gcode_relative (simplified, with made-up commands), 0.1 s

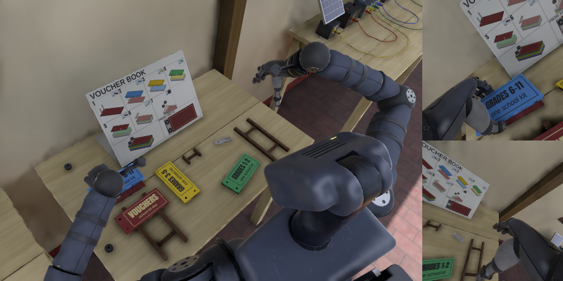R 481 -233 311, 0 0 -100, 100 0 0, 96, tips 15 -12 123, 21 106 124, 4 106 125, -13 107 122, -28 104 102. L 512 289 58, 3 -8 -100, -98 -22 -2, 67, tips 15 -6 124, 21 -87 125, 4 -87 125, -12 -87 122, -28 -84 109. Base. Camera -34 313 928, 52 -37 -77, -47 -88 10

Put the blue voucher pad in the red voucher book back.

T2 G91 G1 X1.0 Y-0.6 Z-1.1 A0.0 B0.0 C0.0 S51.7
